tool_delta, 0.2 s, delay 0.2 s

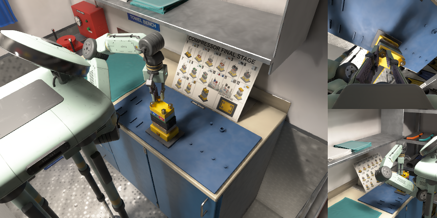R -81 699 790, 0 100 0, 96 0 -28, 18. Base. Camera 912, -6 70 71, 100 9 0

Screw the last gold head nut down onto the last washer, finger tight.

R499500500500500523491 B500500500
